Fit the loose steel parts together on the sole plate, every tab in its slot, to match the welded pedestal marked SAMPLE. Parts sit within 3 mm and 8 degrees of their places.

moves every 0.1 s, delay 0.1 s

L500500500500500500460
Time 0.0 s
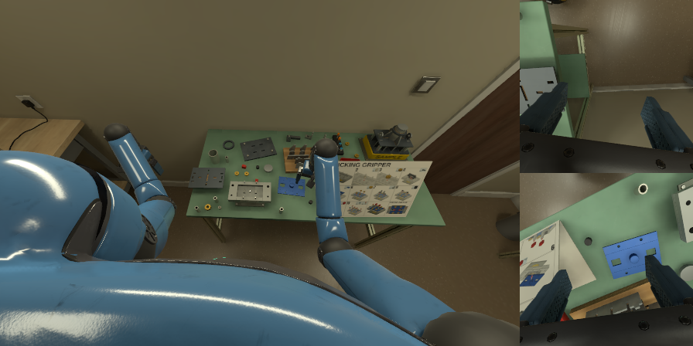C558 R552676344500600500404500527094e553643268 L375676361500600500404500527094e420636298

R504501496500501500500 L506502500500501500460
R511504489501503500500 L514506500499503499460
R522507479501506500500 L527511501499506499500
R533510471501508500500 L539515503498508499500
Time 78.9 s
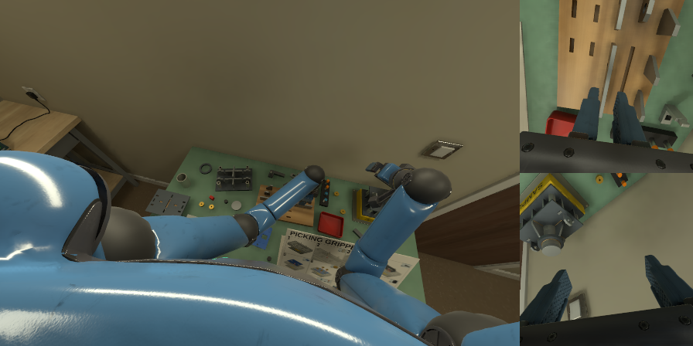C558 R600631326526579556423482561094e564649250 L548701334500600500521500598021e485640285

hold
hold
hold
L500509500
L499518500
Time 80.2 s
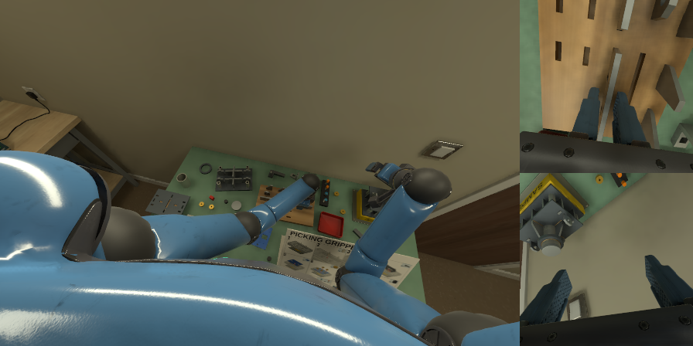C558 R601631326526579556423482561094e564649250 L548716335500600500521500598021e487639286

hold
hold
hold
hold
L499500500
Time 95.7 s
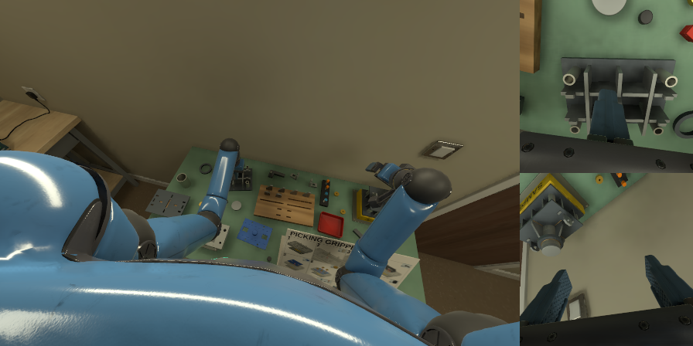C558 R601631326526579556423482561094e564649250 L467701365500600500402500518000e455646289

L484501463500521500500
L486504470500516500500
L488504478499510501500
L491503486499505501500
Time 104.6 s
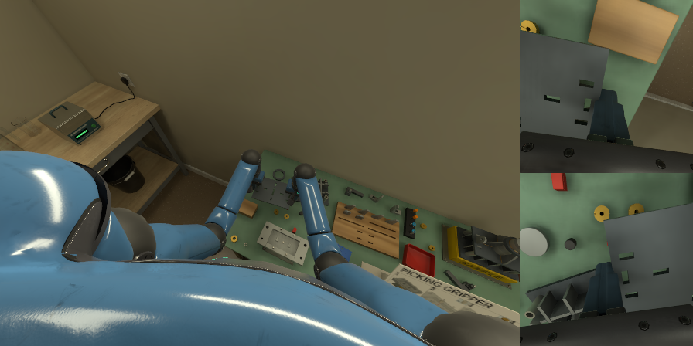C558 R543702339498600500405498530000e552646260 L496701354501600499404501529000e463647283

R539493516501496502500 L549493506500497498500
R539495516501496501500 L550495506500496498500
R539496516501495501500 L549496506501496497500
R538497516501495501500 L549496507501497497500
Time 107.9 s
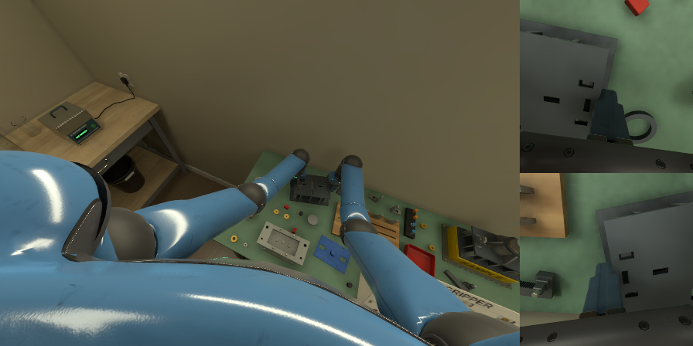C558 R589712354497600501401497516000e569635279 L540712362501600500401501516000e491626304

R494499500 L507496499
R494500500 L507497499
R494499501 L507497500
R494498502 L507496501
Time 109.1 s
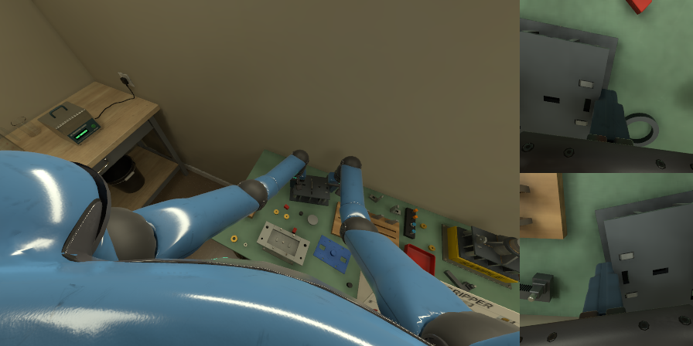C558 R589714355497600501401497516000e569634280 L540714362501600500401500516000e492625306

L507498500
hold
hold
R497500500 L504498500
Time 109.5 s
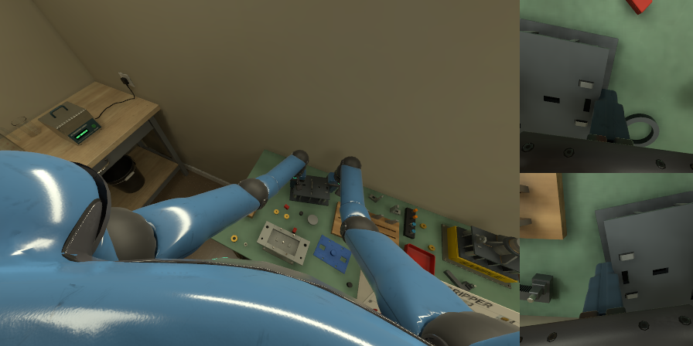C558 R590714355497600501401497516000e569633281 L541714363501600500401501516000e492624307

R500500500 L501498501
R504500499 L497497501
R507499498 L494496502
R505490499 L494490501
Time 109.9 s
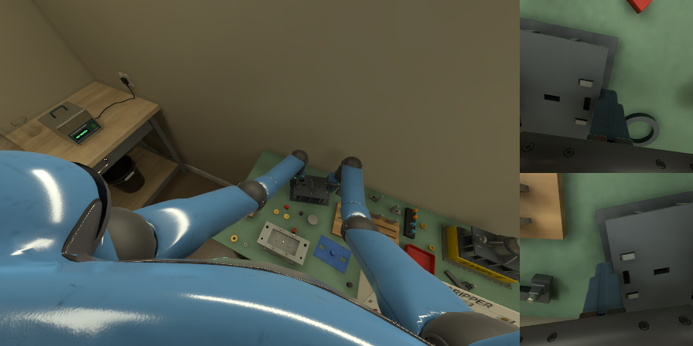C558 R591714355496600502401495516000e570633280 L540713363502600500401502516000e490627305

R501482499500500500521 L497482500
R500479498500502500500 L497479500
R502480496499504500500 L494481501500499500500
R507483491499512500500 L483485505500496501500
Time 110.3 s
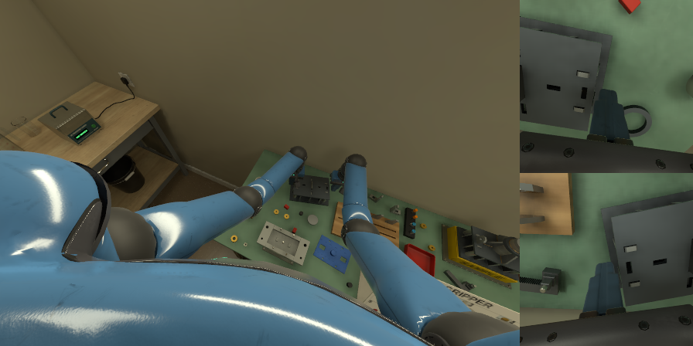C558 R592707354495600502402495518003e570635278 L538706363503600501401502516000e487631302

R512487485499522500500 L469490509499494501500
R516490478498530500500 L458492514499491501500
R519491476498535500500 L450493517500489501500
R520492475498537499500 L447493519500489500500
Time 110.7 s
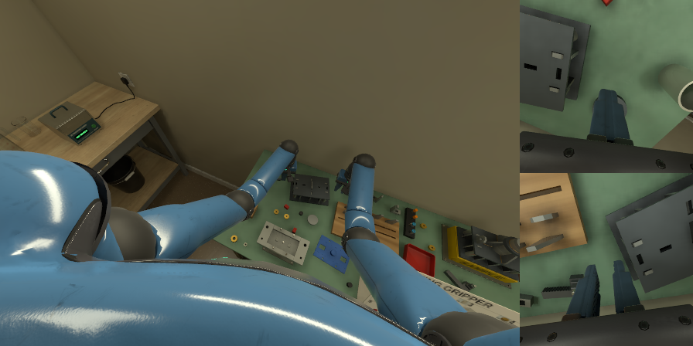C558 R597701347496600501415496552021e571640270 L523701368501600500400501505000e477635301

R520494475498538499500 L446494519500488500500
R520496476498538499500 L447495518500488501500
R520497476498538499500 L449495516500489501500
R520499475499538499500 L456496512500490501500
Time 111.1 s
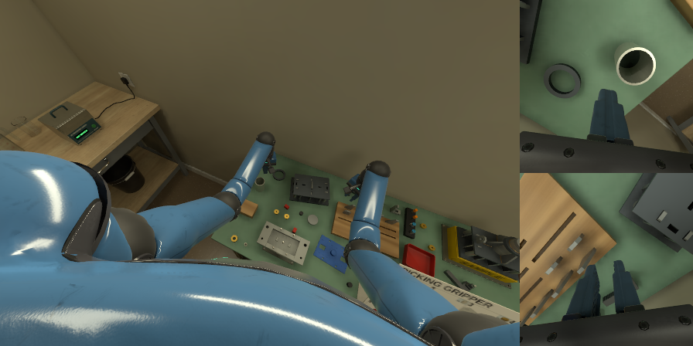C558 R606699337498600501451498587021e572642265 L503699376501600500401501489000e470637302

R519500475499538499500 L463497508500491501500
R518501475499536499500 L474498504500494501500
R516501477499533499500 L483499502500496501500
R512502480500527500500 L491499501
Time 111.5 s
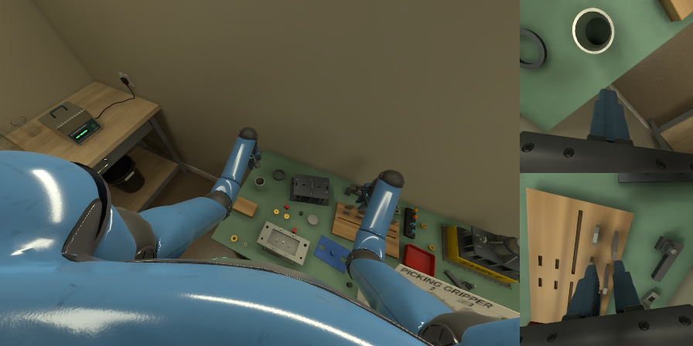C558 R614699326499600500506500600021e572645258 L486698380501600500403501476000e463638303

R509502485500520499500
R505506491500512499500
R502507496500505500500
R500505499500502500500
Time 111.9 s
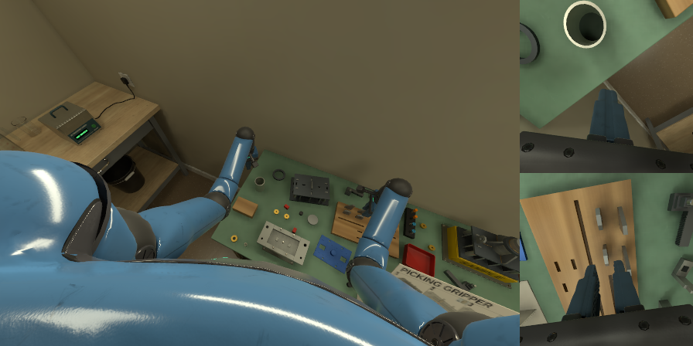C558 R618701320500600500538500593021e572646254 L484698380500600500403500475000e462639303

hold
hold
R500500499
hold
hold
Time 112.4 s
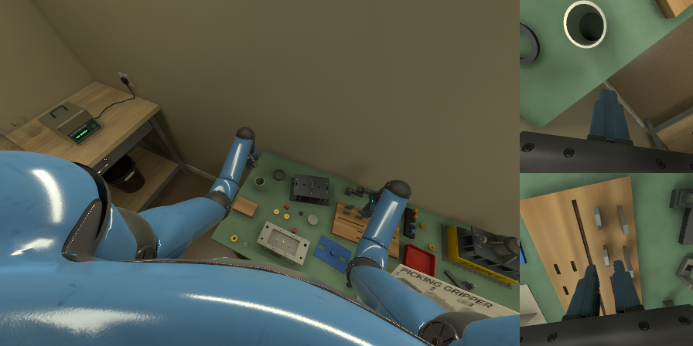C558 R618702319500600500539500592021e572646254 L484698380500600500403500475000e463639303

hold
R500499500
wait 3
R501509500
R501518500
R500525500
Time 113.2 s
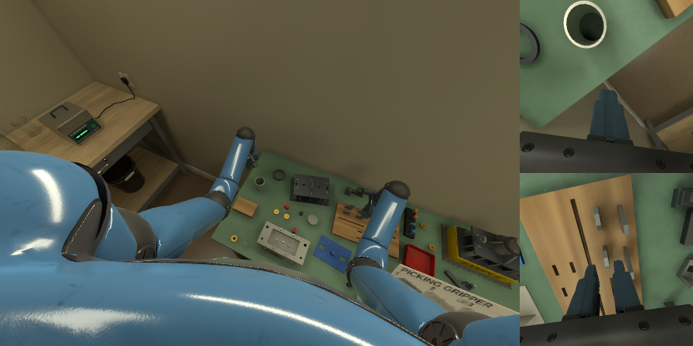C558 R618706319500600500539500592021e572646254 L484698380500600500403500475000e463639303

R500527500
R500523500
R500516500500500500500
R500508500
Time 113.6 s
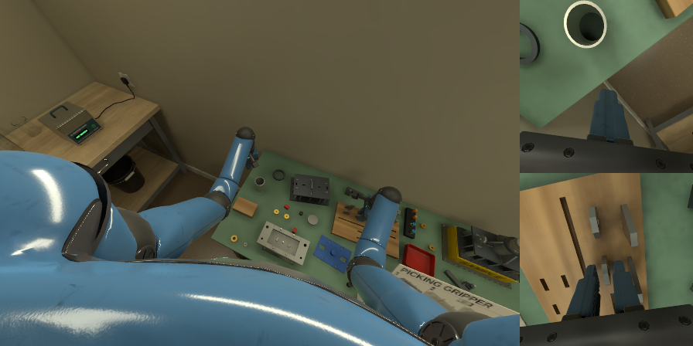C558 R618715319500600500539500592021e572646254 L484698380500600500403500475000e463639303

hold
hold
R500499499500500500479
hold
hold
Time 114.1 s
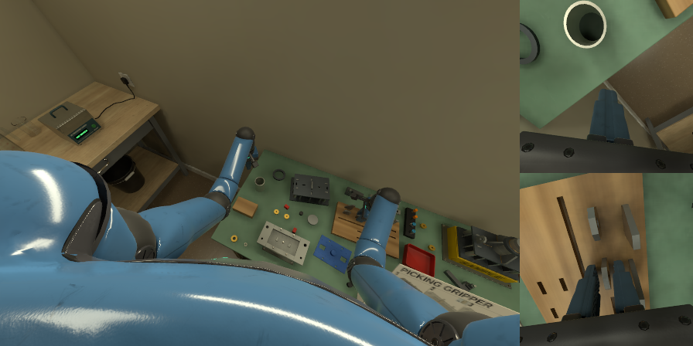C558 R618717319500600500539500592021e573646255 L484698380500600500403500475000e463639303

hold
hold
hold
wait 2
R500490500
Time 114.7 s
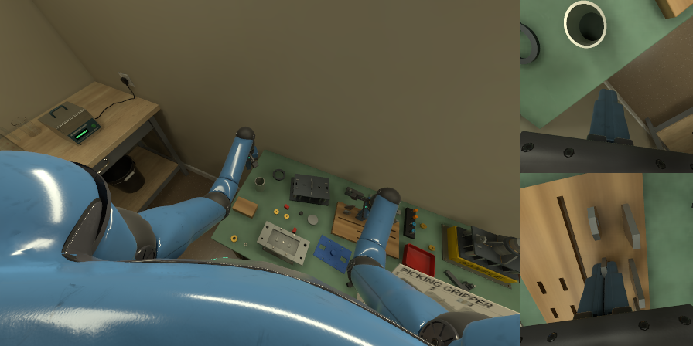C558 R618716319500600500539500592006e573646255 L484698380500600500403500475000e463639303

R500479500
R499471500
R499467500
R496473500500497500500
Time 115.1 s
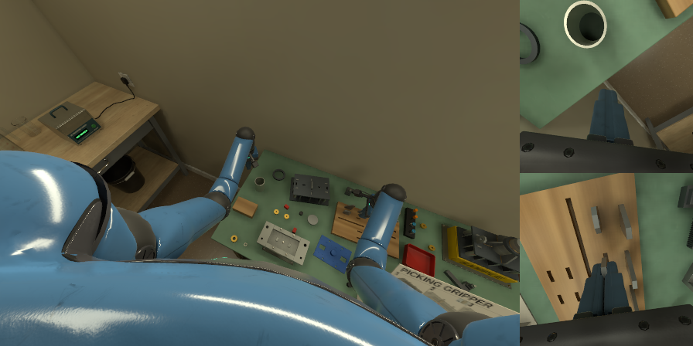C558 R618707319500600500539500592006e572646254 L484698380500600500403500475000e463639303

R492482502499494501500
R482490507498487501500
R473494513498480501500
R466496517498475502500
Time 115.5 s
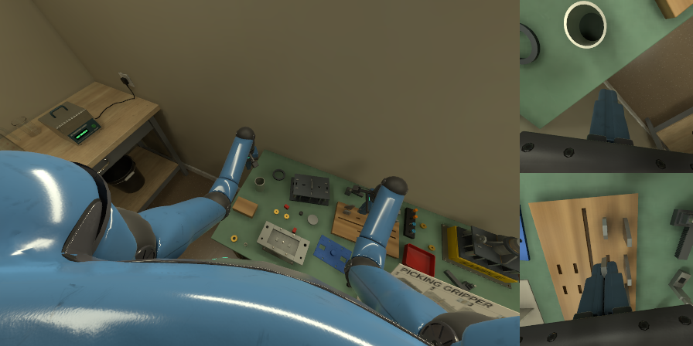C558 R612700322500600498524502597006e571646255 L484698380500600500403500475000e462639303

R463496520499471502500
R462496523499470502500
R462497524499470502500
R462497525500470502500
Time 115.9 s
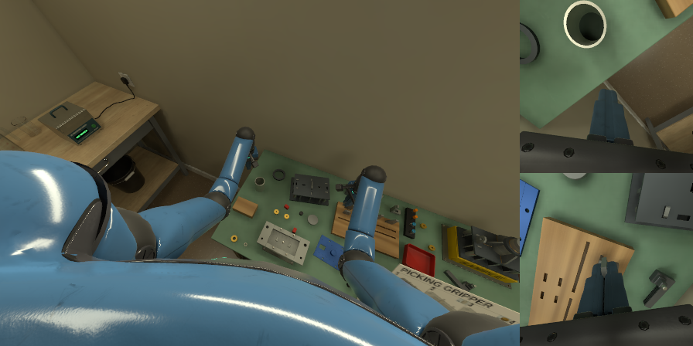C558 R596698331498600496481504598006e567645259 L484698380500600500403500475000e463639303

R462497525500471502500
R462497525500471501500
R461498525501472501500
R460498525501472501500
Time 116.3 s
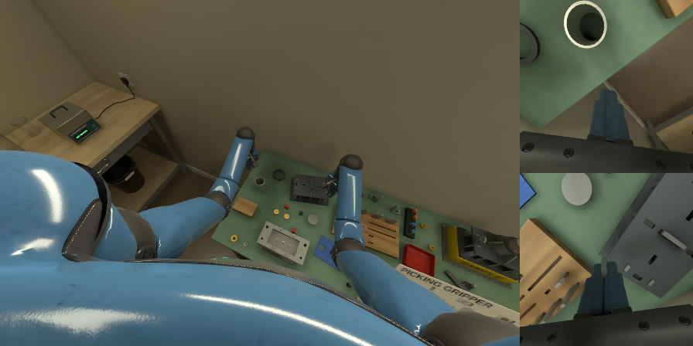C558 R579697342499600494440504580006e563643266 L484698380500600500403500475000e462639303

R460497525501472501500
R460496524502473501500
R460497523502474501500
R462497521502476501500
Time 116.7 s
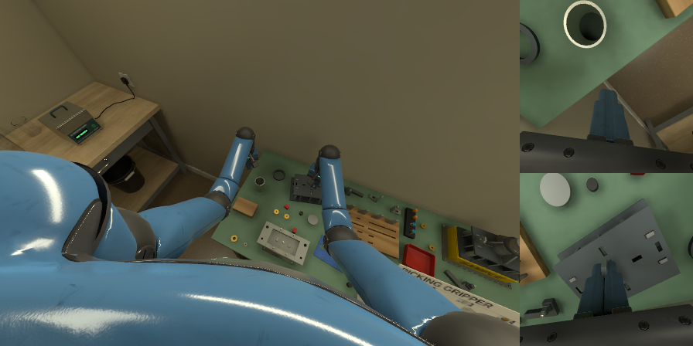C558 R562696353500600496412502548006e557639275 L484698380500600500403500475000e463639303

R465497519503479501500
R472498515502483501500
R480501510502488501500
R489508506501493501500
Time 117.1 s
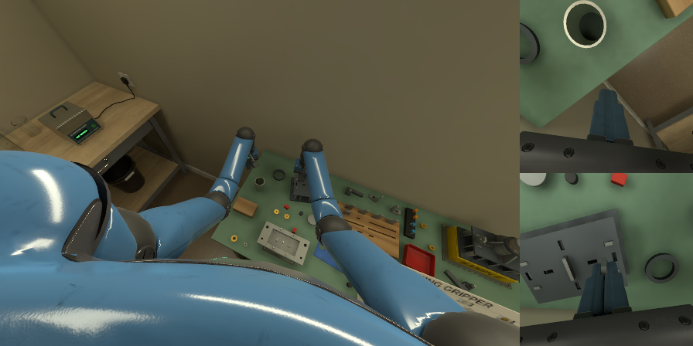C558 R548696361500600499402500520006e552635281 L484698380500600500403500475000e463639303

R496517501
R500518500501500500500
R501515500
R500508500
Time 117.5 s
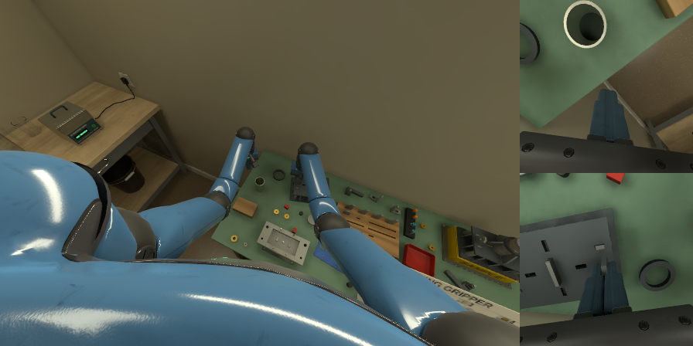C558 R546702362499600500401499516006e551633283 L484698380500600500403500475000e463639303

R500502500
hold
hold
R501500500
R502501500
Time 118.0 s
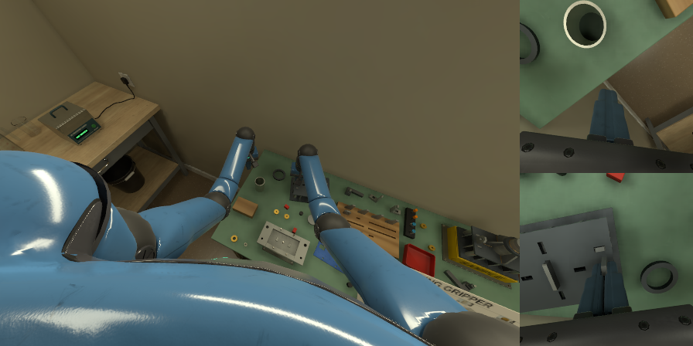C558 R546704362499600500401499516006e551633283 L484698380500600500403500475000e463639303

R501502500
hold
R499500500
R498500500
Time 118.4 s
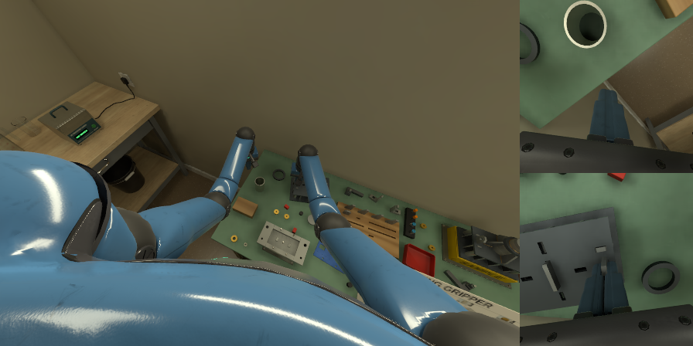C558 R546705362499600500401499516006e551633283 L484698380500600500403500475000e463639303

R498501500
R498501500
R499501500
hold
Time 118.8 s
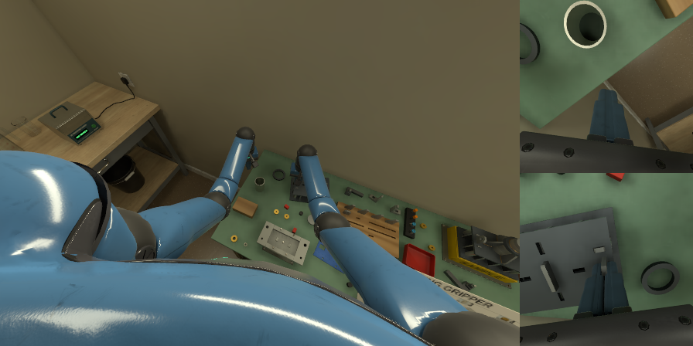C558 R546705362500600500401500516006e550633283 L484698380500600500403500475000e463639303

R500503500
R501504500
hold
hold
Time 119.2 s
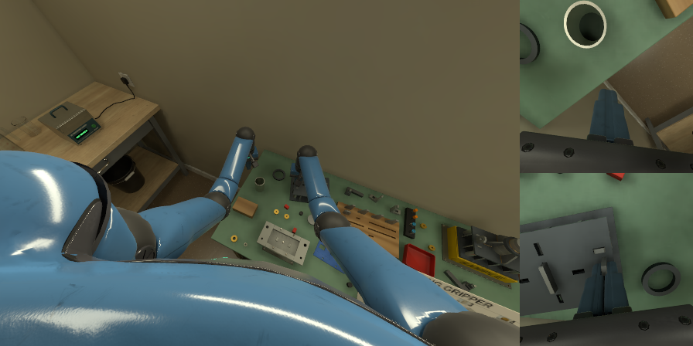C558 R546706362499600500401499516006e551633284 L484698380500600500403500475000e463639303

hold
R500500499500500500512
hold
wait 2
R500500500
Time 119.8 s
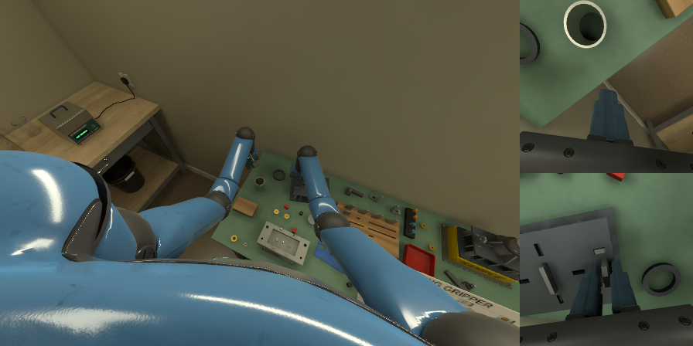C558 R546706362499600500401499516018e551633283 L484698380500600500403500475000e463639303

hold
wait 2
R500490500
R501481500500500500503
R502479498500502500500
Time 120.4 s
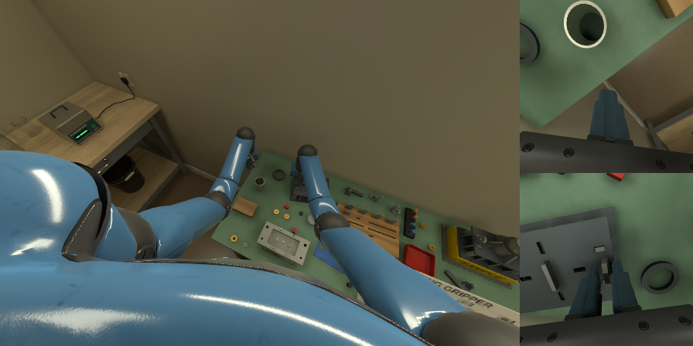C558 R546702362499600500401499516018e551633283 L484698380500600500403500475000e463639302

R506481495500505500500
R515486490499512500500
R525493484499519500500
R532497480499525500500
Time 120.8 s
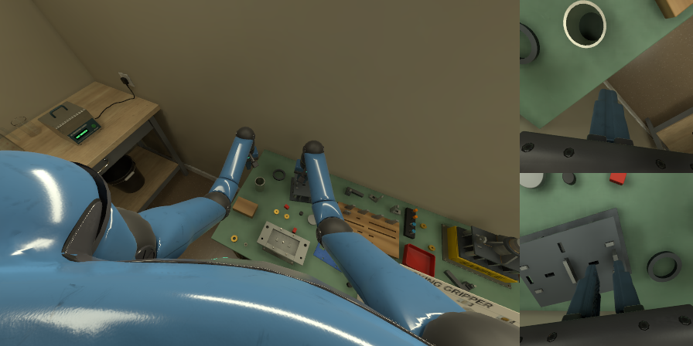C558 R553696358499600500406499533021e554637278 L484698380500600500403500475000e463639303

R536499477499529499500
R536500477499531499500
R536502478499531500500
R536502478499532500500
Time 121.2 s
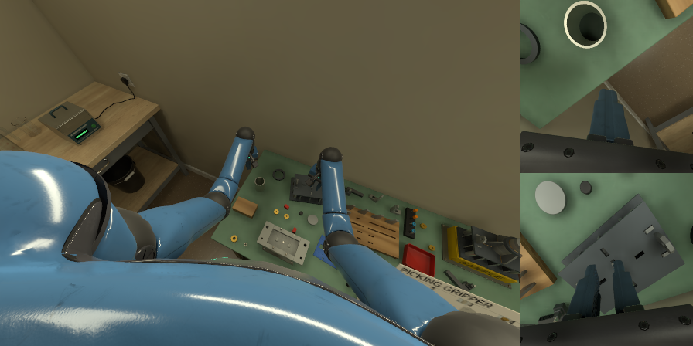C558 R566696349499600499426500568021e557641272 L484698380500600500403500475000e462639303

R535502478499532499500
R534502478500532499500
R534503478500532499500
R535503479500532499500
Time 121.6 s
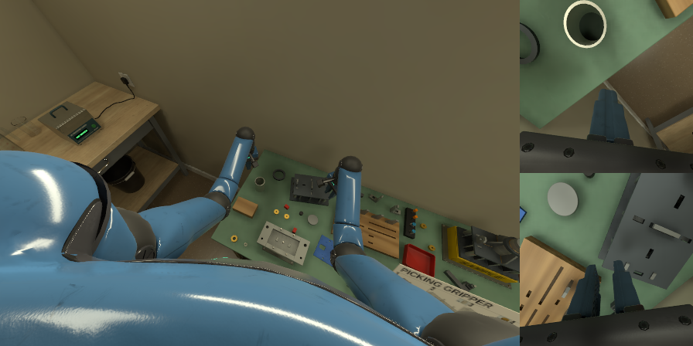C558 R582697340499600499467501595021e562644264 L484698380500600500403500475000e463639303

R534503478500532499500
R533503479500531499500
R531503480500528499500
R526503483500524499500
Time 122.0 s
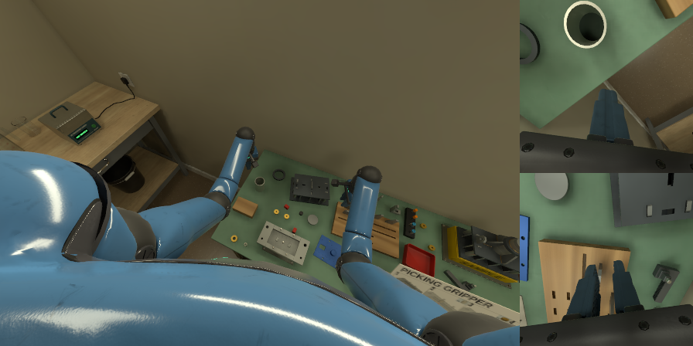C558 R599699329500600499520501598021e566646257 L484698380500600500403500475000e463639303

R519504486500518499500
R511506492500511499500
R505508496501505500500
R502505499
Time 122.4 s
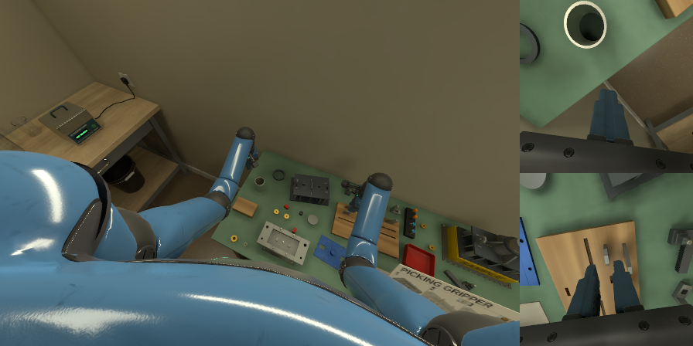C558 R604701325500600500538500592021e567647255 L484698380500600500403500475000e462639303

hold
R500500500
hold
R500501500
R500508500
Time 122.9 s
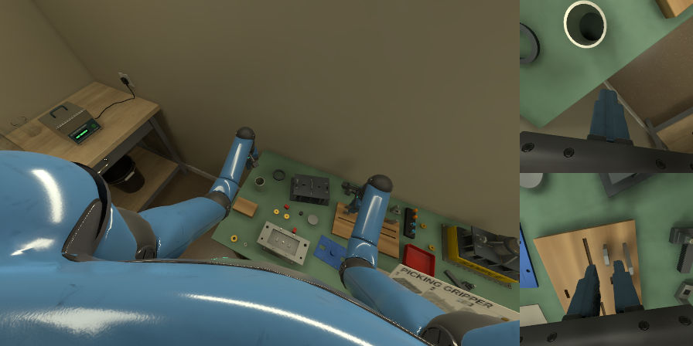C558 R604702325500600500538500592021e567647254 L484698380500600500403500475000e463639303

R500517500
R499525500499500500500
R500528500
R500523500
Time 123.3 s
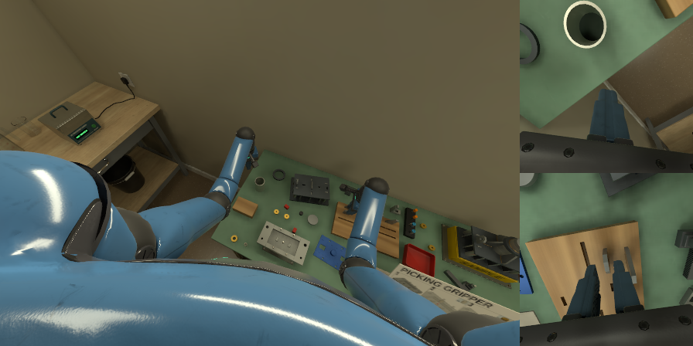C558 R604709325500600500538500592021e568647255 L484698380500600500403500475000e463639303

R500516500
R500508499
R500502499
hold
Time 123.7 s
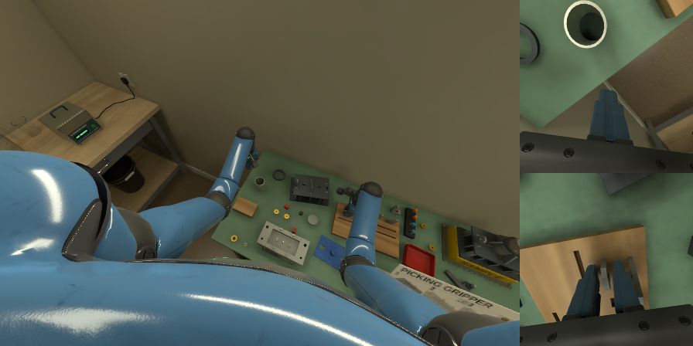C558 R604717325500600499538501592021e568647255 L484698380500600500403500475000e463639303

R500499500500500500479
hold
hold
hold
hold
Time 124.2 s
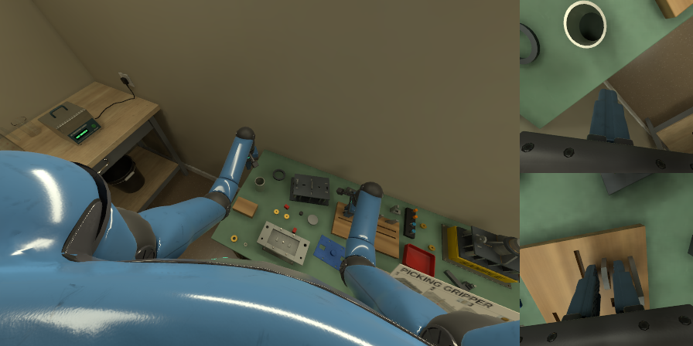C558 R604717325500600499538501592021e568647255 L484698380500600500403500475000e463639303

hold
hold
hold
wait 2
R499490500
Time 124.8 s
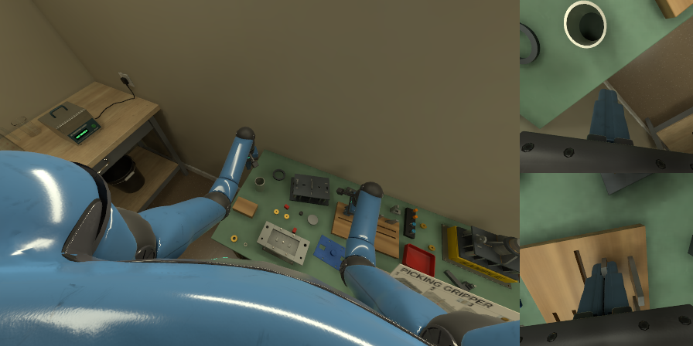C558 R604717325500600499538501592006e568647255 L484698380500600500403500475000e463639303

R499478500
R500470500
R500467500
R498472501500497500500
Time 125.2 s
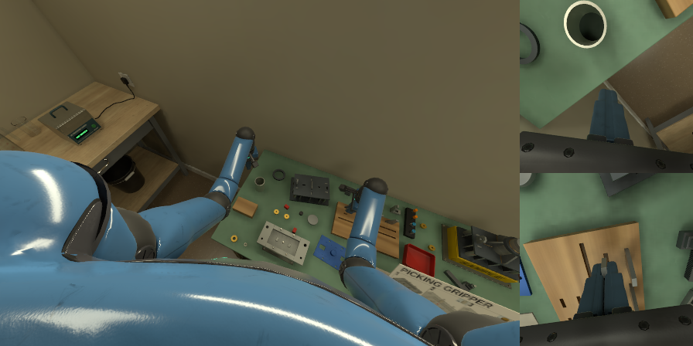C558 R604707325500600500538500592006e567647254 L484698380500600500403500475000e463639303

R495481504500492500500
R491488510500482500500
R486491516501471500500
R484493521501464500500
